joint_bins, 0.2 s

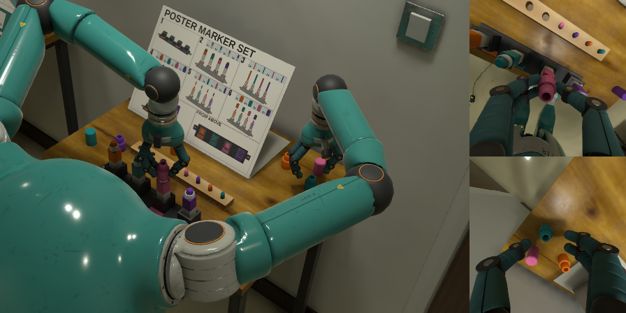R joints 107 61 -71 76 91 -89 -86, 620 -235 72, 0 1 -100, -58 82 0, 51, tips 0 -35 145, 12 34 146, -12 34 147. L joints 135 52 -90 122 -75 76 21, 385 36 123, 1 0 -100, 26 -96 0, 20, tips 0 19 145, 12 -18 146, -12 -19 146. Torso joints 357. Base. Camera -436 -502 1069, 67 30 -67, 47 -88 7

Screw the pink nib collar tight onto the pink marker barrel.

128 128 128 128 128 128 128 104 128 128 128 128 128 128 128 128 128 121 128 136 129 125 133 62 11 128 128 128 128 128 128 128 128 128 128 128 128 128
